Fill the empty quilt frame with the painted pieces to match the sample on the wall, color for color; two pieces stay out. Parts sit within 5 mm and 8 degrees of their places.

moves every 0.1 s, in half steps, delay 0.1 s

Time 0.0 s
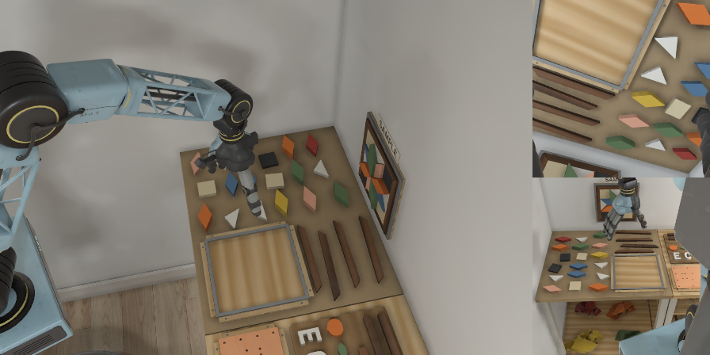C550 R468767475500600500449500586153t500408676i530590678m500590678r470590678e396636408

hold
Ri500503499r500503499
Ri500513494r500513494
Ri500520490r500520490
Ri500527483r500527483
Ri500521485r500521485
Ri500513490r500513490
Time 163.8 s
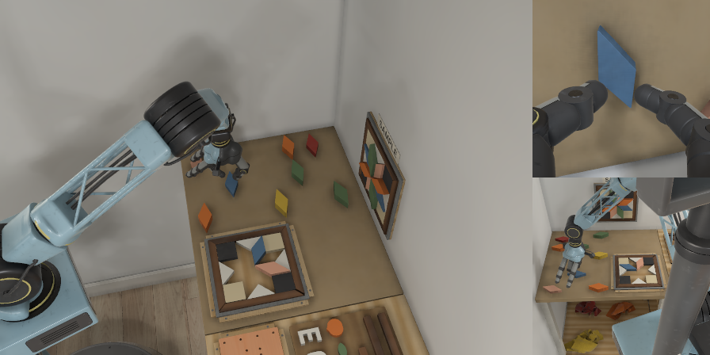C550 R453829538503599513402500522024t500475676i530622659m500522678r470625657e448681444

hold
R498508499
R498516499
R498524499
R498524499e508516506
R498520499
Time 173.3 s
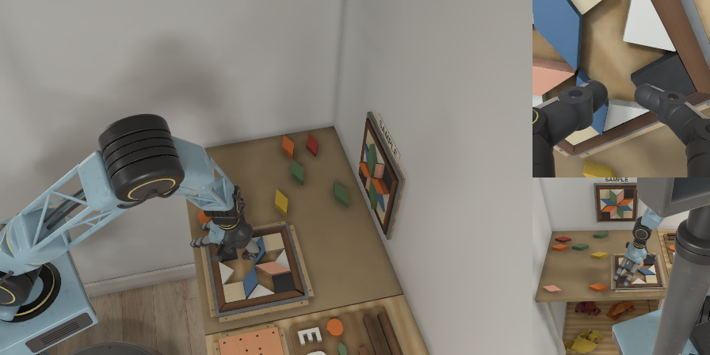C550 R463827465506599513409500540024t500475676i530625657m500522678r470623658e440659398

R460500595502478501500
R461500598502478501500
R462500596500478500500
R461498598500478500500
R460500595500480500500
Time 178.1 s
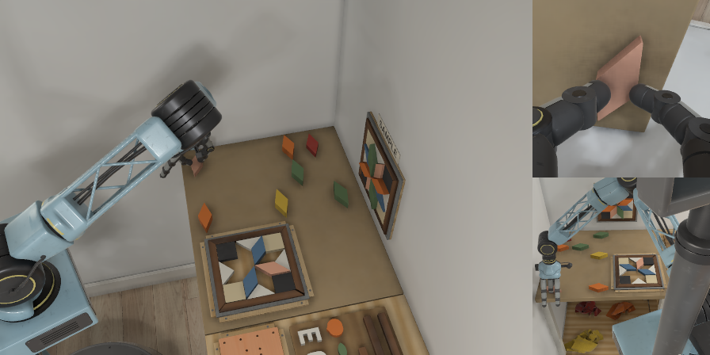C550 R423835561495599513406500467017t500478676i530614665m500518678r470614666e447695462

R501476498i500502499
R503460492502502501500i500504497r500505496
R506454485502508501500
R513468465500520500500
R523484442498530499500
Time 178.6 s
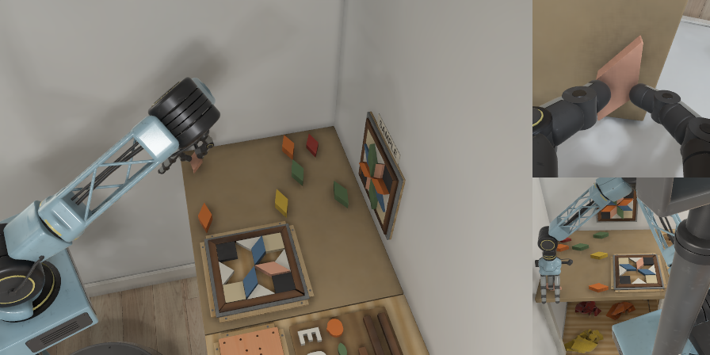C550 R423828559495599514405500469016t500478676i530616665m500518679r470612667e446690459

R529496420500540500500e491448454
R535498404500546500500e489444447
R538500397500550500500e485442449
R538498397500550500500
R538500397499550502500
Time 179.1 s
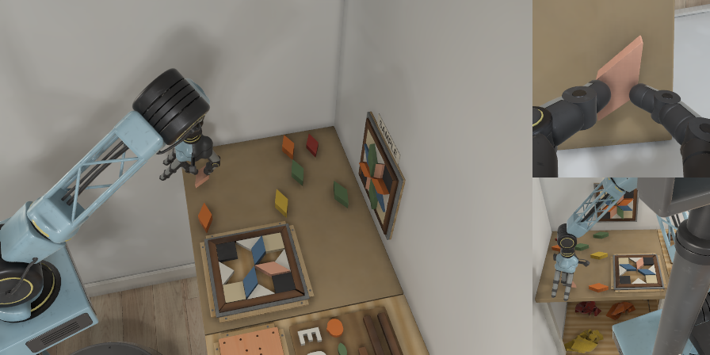C550 R432826538501599515400500506016t500478676i530617664m500518679r470612667e443675447

R541500396499550502500
R540500398497548500500
R538500397498548499500
R538500397498550499500e472460470
R538498397500550500500e476466468
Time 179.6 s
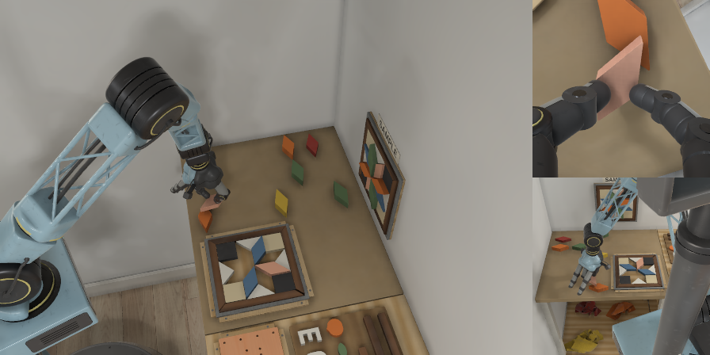C550 R442826511507599513413499550016t500478676i530617664m500518679r470612667e435661437

R538500397499548502500
R540500398497548500500
R539500400497550500500
R539500400498550499500
R537500403498548499500
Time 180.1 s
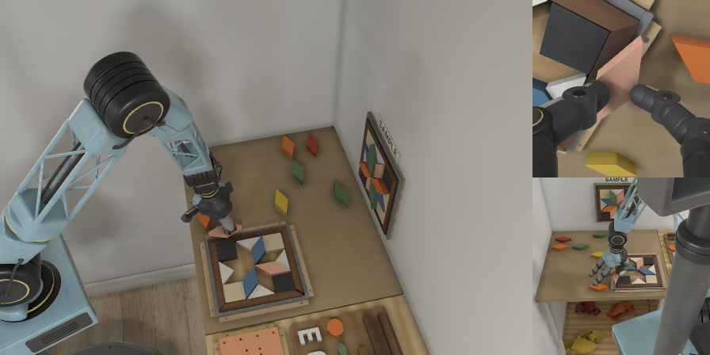C550 R453826484511599509445499583016t500478676i530617664m500518679r470612667e429653429

R533500410498544499500
R526500430498536499500
R518502451497526500500
R511506475497514500500
R504512491
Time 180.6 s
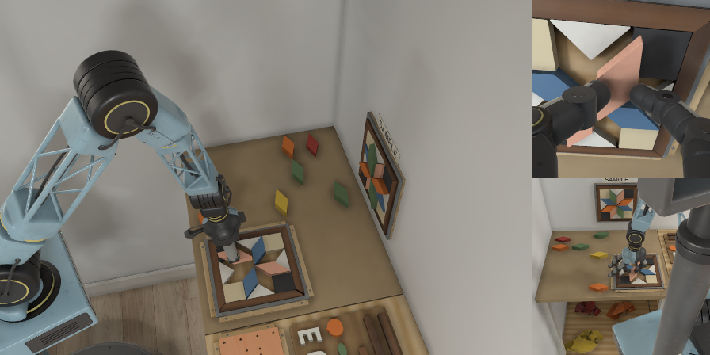C550 R461826463514599504478499598016t500478676i530617664m500518679r470612667e427650425

R500508500500500500500
hold
hold
hold
R500502500
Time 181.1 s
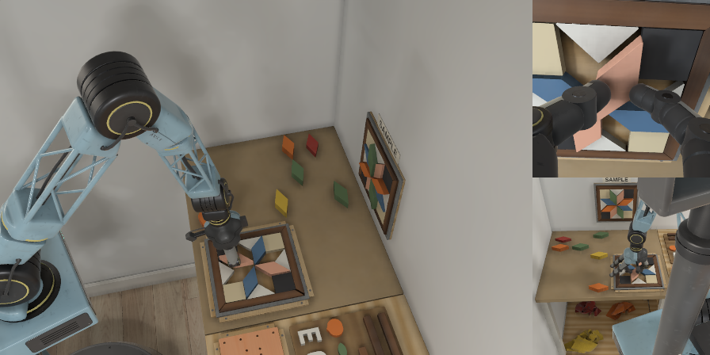C550 R462828462513599503480500598016t500478676i530617664m500518679r470612667e428651427

R501504498
R501506498
R500508500
R500508500
R500510500
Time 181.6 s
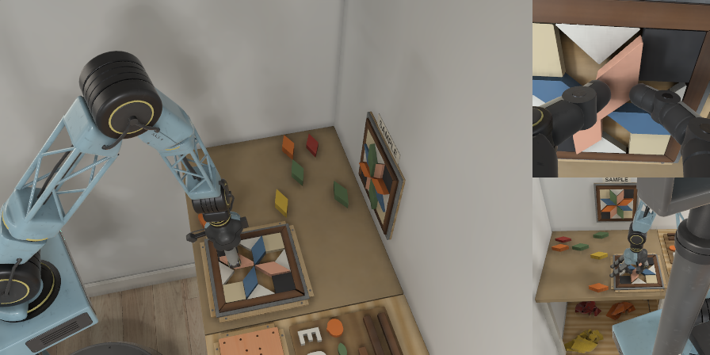C550 R462829461513599503480500598016t500478676i530617664m500518679r470612667e428651428

R500510500
R500508500e505506506
R500508500
R500508500
R499508502
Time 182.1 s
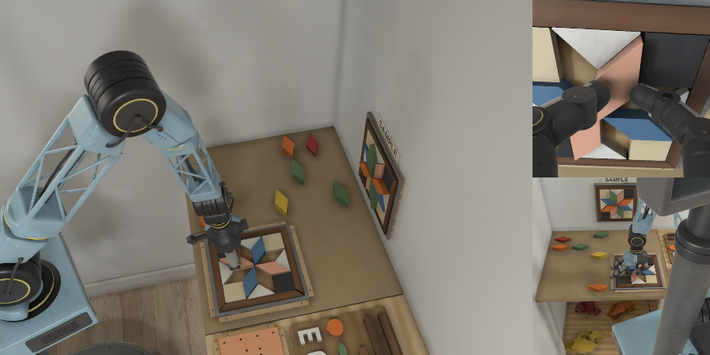C550 R462832461513599503480500598016t500478676i530617664m500518679r470612667e429653430

R497508500
R498508499
hold
hold
hold
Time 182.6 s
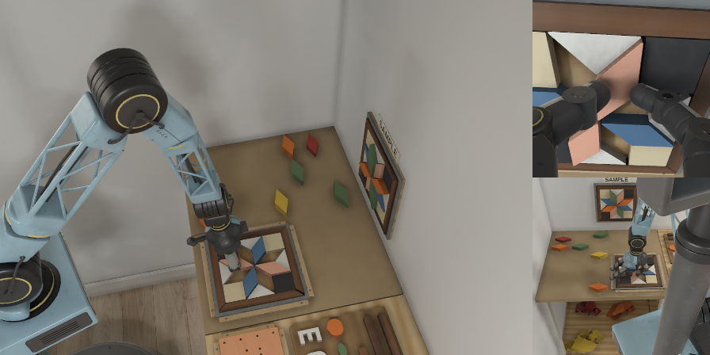C550 R461833461513599503480500598016t500478676i530617664m500518678r470612667e429654433

R500500500
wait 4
Ri500501499m500496498r500505496
Rt500501499i500503497m500499499r500509493
Rt500498499i500505496m500503499r500507494
Rt500497500m500504500
Rt500497500m500504500r500507494
Ri500505495
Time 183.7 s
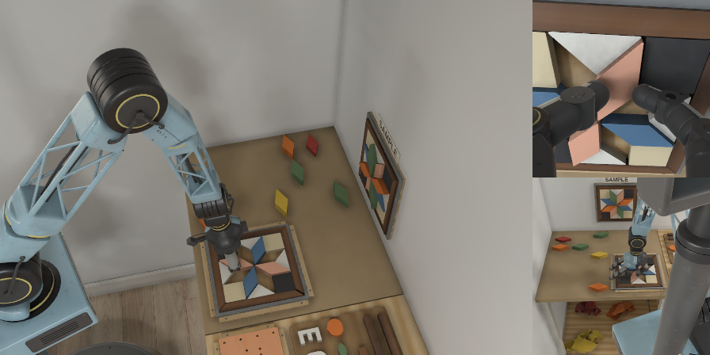C550 R461833462513599503480500598021t500477676i530620661m500521678r470619662e429654433

Ri500504496
Ri500504496
Ri500503497
hold
R500494500
R500484500i500503497
R498476503502498501500i500503497
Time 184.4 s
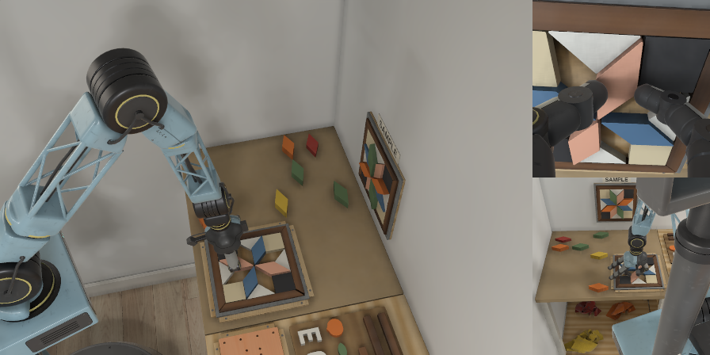C550 R461833462513599503480500598024t500475676i530619662m500522678r470625657e429654433

R492470511502490501500i500503497
R484474525500478500500i500507494
R470486548500462500500
R457498565500450500500i500507493
R449502579500440500500i500503497
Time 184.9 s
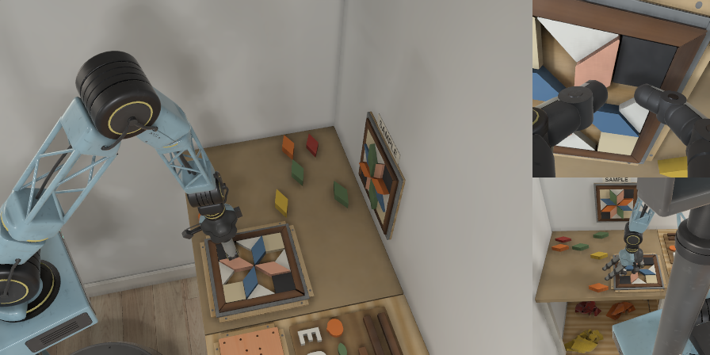C550 R457827469512599506460500592024t500475676i530623658m500522678r470625657e428651426

R443500587500436500500
R444500590500436500500e517518510
R445500589502436501500i500504496
R446500584502436501500
R453500575502444501500
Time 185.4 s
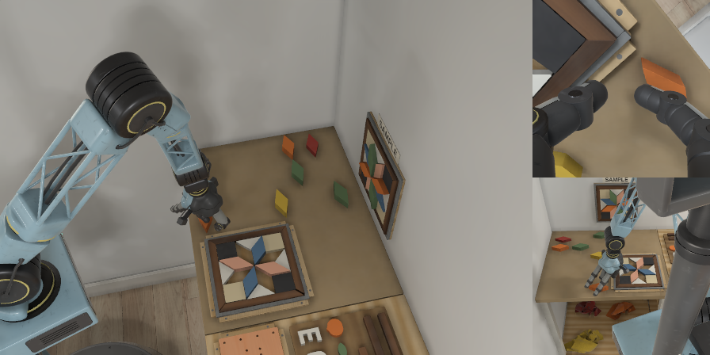C550 R442827492507599512416500554024t500475676i530622659m500522678r470625657e430655431

R463500557502456501500
R477502538502470501500
R490504517502486501500
R495506506502496501500
hold
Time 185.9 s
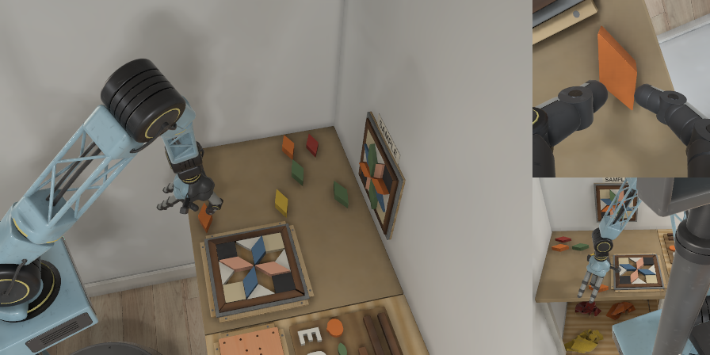C550 R435828503503599513404500527024t500475676i530622659m500522678r470625657e435660433

hold
hold
R500506500
R499514502
R499518502
R497520500
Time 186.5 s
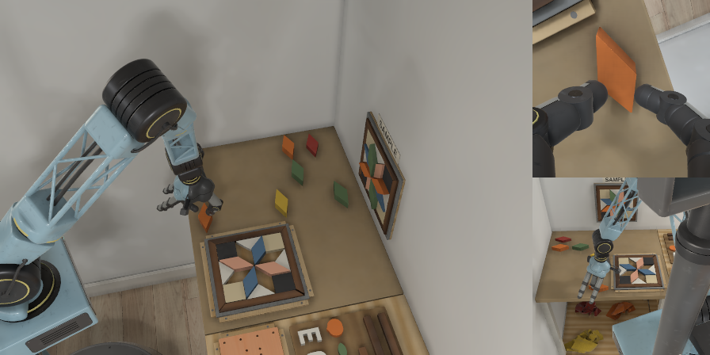C550 R434829504503599514404499527024t500475676i530622659m500522678r470625657e436661435

R498516499
R500512500
hold
hold
hold
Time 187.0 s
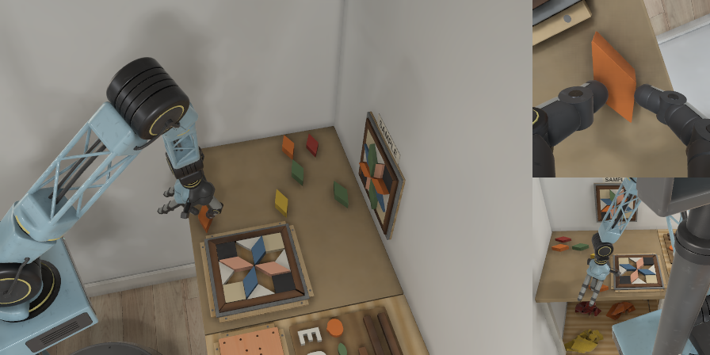C550 R434833504503599514404499527024t500476676i530622659m500522678r470625657e436663438

hold
Rt500503500i500503497m500497500
Rt500504500m500495500
Rt500504500
Rt500504500i500503497m500495500
Rt500501500m500495500
Rt500502499i500503497m500496498r500499501
Rt500504498i500499500m500494497r500495504
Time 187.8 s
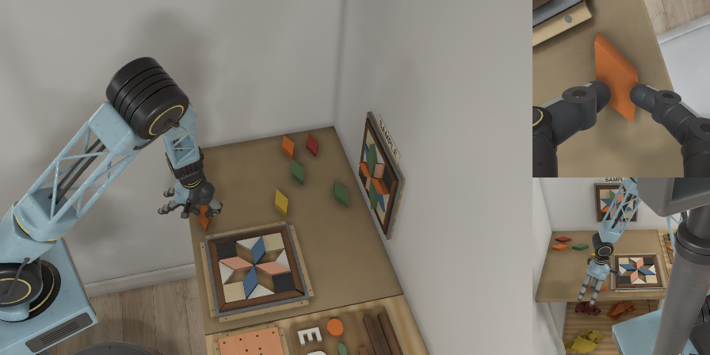C550 R434833504503599514404499527017t500478676i530621661m500518679r470625657e436663438

Ri500496503r500492507
Ri500496503r500492506
Ri500498501r500492506
hold
Ri500502499r500492505
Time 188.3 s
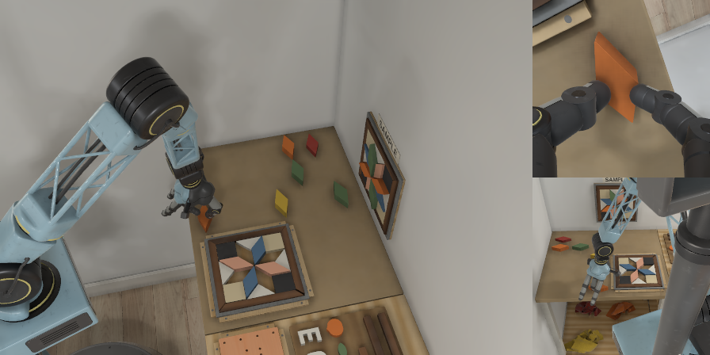C550 R434833504503599514404499527017t500478676i530610669m500518678r470614666e436663438

hold
R500494500r500494504
R500482500r500494503
R502468497500498500500
R506456492500496500500
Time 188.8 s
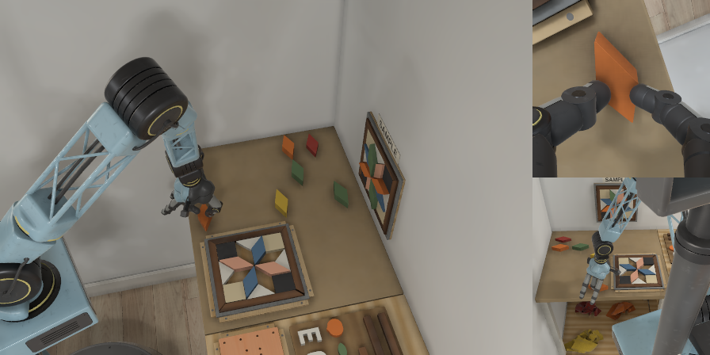C550 R434830504503599514404500527017t500478676i530611668m500518678r470604672e436662437

R517460480500492500500
R533476465500486500500e519498430
R549492447500478500500e524506426
R564498433500474500500e516502430
R570500425500474500500e508498434
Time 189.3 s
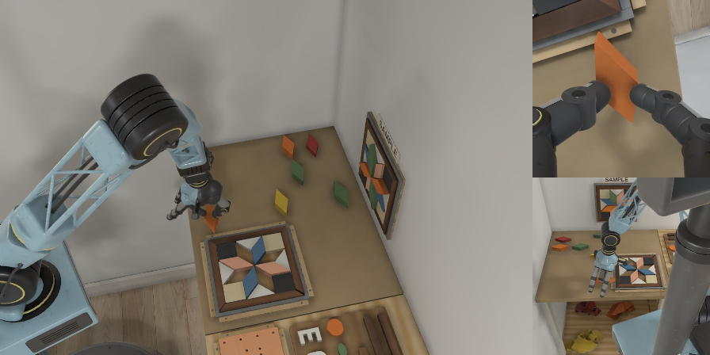C550 R443824494502599514401500514017t500478676i530611668m500518678r470602672e438659422

R572500422500474500500e508500434
R572500422500472500500e513506428
R570500425500472500500e521518414
R561502433500474500500e522528412
R547502450500480500500e518526431
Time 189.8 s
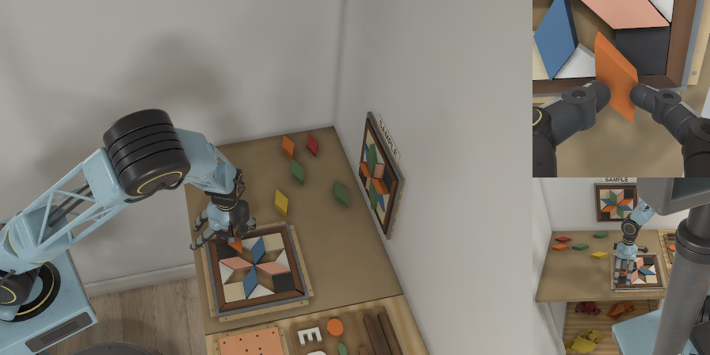C550 R461823474499599514401500489017t500478676i530611668m500518678r470602672e441660402

R530504470500486500500
R512510487
R505512496
hold
hold
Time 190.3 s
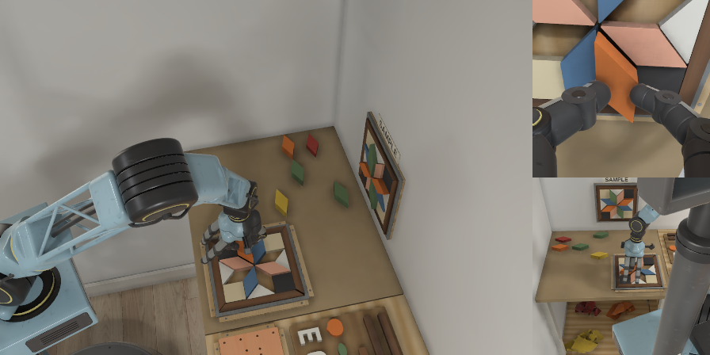C550 R467826468497599514402500480017t500478676i530611668m500518678r470602672e445666391

hold
R500500500
R500502500
R500504500
R500506500
R500508500
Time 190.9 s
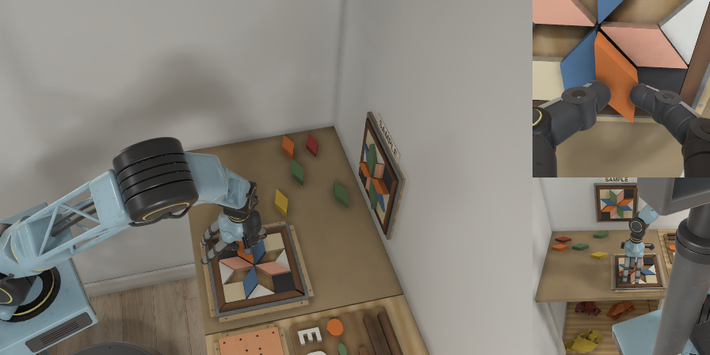C550 R467826468497599514402500480017t500478676i530611668m500518678r470602672e445666392

R501510498
R501510498
R500510500
R497508500
R498508499
